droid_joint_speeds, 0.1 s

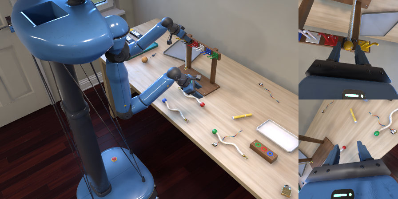R joints 19 -7 133 0 -84 -155, 479 -350 225, 63 -21 -74, -59 -76 -28, 55. L joints -19 35 87 -12 -80 16, 731 44 295, 68 -1 -73, 1 100 0, 44. Torso joints 778. Base. Camera -428 -1221 1288, 41 63 -66, 80 -60 -7

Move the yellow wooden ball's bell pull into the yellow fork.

[0.00, 0.00, 0.00, 0.00, 0.00, 0.00, 0.41, 0.02, 0.02, -0.10, 0.01, 0.08, 0.00, 0.53, 0.000, 0.000, 0.000, 0.00]
